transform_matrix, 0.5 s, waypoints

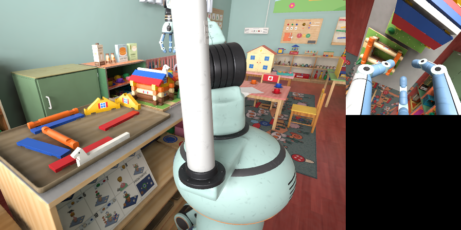R 451 -483 1097, 1 1 -100, 100 1 1, 43, tips 0 -30 147, 25 15 147, -26 15 147. Base. Camera -222 490 1197, 51 -76 -40, -83 -56 1
matrix: -0.009 1.000 0.006 0.451 1.000 0.009 0.010 -0.483 0.010 0.006 -1.000 1.097; gripper: 0.043; thumb: 0.000 -0.030 0.147; index: 0.025 0.015 0.147; middle: -0.026 0.015 0.147
base: 0.000 0.000 0.000

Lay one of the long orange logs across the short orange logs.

matrix: -0.009 1.000 0.006 0.456 1.000 0.009 0.008 -0.469 0.008 0.006 -1.000 1.094; gripper: 0.038; thumb: 0.000 -0.026 0.146; index: 0.021 0.013 0.146; middle: -0.022 0.013 0.146
base: 0.000 0.004 0.001
